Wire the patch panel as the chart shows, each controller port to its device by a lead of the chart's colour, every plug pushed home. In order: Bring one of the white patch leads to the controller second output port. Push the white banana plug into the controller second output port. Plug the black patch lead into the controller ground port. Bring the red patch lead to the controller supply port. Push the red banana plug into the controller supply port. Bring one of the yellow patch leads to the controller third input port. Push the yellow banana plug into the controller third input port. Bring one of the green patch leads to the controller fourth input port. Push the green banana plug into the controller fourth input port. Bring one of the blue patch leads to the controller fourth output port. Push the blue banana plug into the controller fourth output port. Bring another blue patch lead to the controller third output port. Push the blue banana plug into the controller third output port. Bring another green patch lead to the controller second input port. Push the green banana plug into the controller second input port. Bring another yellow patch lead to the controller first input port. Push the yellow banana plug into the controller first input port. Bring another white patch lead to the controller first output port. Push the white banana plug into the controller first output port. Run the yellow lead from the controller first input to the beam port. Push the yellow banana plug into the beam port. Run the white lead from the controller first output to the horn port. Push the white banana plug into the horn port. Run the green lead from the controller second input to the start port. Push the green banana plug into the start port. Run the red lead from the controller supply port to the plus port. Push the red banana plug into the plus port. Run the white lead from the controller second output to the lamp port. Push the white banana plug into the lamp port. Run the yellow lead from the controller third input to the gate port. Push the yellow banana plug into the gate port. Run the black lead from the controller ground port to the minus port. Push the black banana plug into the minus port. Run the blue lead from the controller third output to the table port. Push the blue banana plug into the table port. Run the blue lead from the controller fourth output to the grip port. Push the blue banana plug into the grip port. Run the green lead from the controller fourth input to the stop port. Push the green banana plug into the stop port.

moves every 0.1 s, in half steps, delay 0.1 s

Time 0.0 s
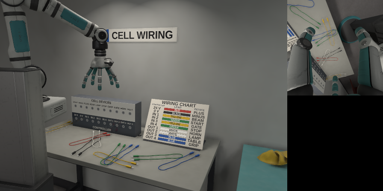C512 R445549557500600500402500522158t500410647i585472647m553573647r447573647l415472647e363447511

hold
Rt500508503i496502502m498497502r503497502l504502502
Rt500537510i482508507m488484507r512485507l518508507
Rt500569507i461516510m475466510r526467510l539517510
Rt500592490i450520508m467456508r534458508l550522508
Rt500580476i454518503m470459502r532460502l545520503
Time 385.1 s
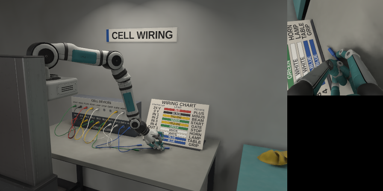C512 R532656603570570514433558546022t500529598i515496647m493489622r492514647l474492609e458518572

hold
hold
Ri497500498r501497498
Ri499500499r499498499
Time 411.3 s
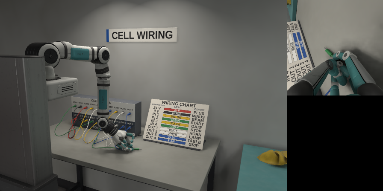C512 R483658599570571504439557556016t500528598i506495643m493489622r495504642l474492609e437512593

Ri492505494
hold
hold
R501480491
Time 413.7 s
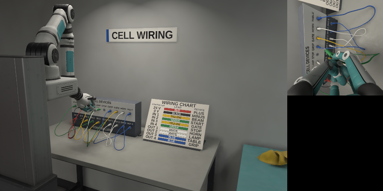C512 R419602628545570555418557493015t500528598i506495643m493489622r495503642l474492609e391456590

R484534620501462502500
R498540609500476500500
R508542596502488499500
R515536571
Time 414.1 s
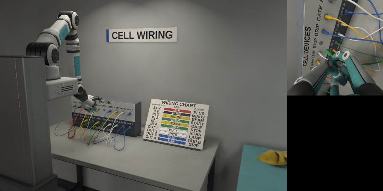C512 R416610654531571564423558474015t500528598i506495643m493489622r495503642l474492609e394464595

R520526546
R515514521501500502500
R507504504
hold
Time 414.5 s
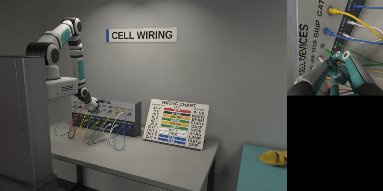C512 R419615663530570564422557474015t500528598i506495643m493489622r495503642l474492609e397472599

hold
hold
R507498504
R511498509
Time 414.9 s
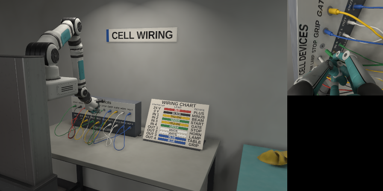C512 R419616663530570564422557474015t500528598i506495643m493489622r495503642l474492609e397472599

R510498505
hold
R501498498
hold
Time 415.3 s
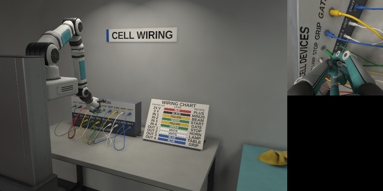C512 R420616664530570564422557474015t500528599i506495643m493489621r495503642l474492609e398472599

hold
hold
R502498501
R506498505
R506498506
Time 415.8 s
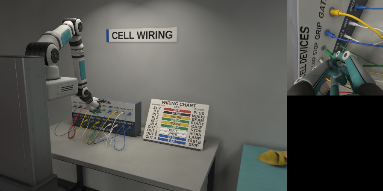C512 R420616665530570564422557474015t500528598i506495643m493489622r495503642l474492609e398473599

R504498505
R501498504
R500498506
R503496510
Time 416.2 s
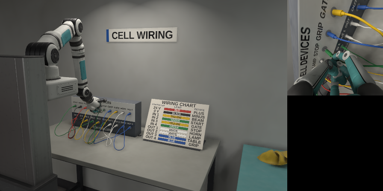C512 R421616667530571564422557474015t500528598i506496643m493489621r496503642l474492609e398473599

R509494514
R511492515
R509492514
R509492514r506492493
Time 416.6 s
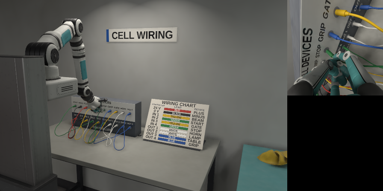C512 R422615669530571564422557474015t500529598i506497643m493489622r497505642l474492609e399473599

R509492514r506491493
R509494516i490503493r506490492
R507498517i489503493
Rr506490492
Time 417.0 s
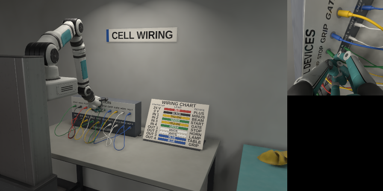C512 R423615670530571564422557473016t500528598i508499643m493489622r498506642l474492609e399473599

R505496511i488503492r506490492
R507496508
R504498505i488504492
R499500498r506490492
R496500489r507490492
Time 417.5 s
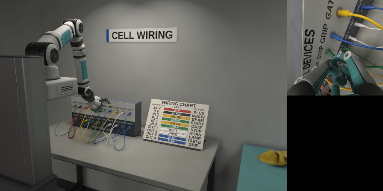C512 R423615670530571564422557473015t500529598i507499642m493489622r499506642l474492609e399474599

R497500490
R498498494
Ri490506492
hold
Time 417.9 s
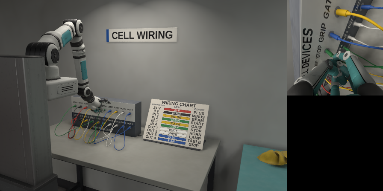C512 R422616669530570564422557474015t500528598i506497642m493489622r497504641l474492609e399474599

hold
Ri507499504r494508505
hold
Ri507499504
hold
Rr499501501
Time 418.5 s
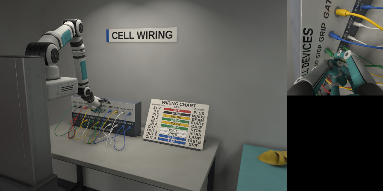C512 R422615669530570564422557474020t500529598i512496646m493489622r493510646l474492609e399474599

hold
hold
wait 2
R496480487
R486460475
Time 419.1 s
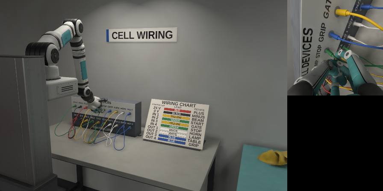C512 R422614668530570564422557474021t500528597i513496646m493489622r492512647l474492609e399472599

R465454454498506501500
R445460435495512504500
R427470424493516504500
R419480418491520505500
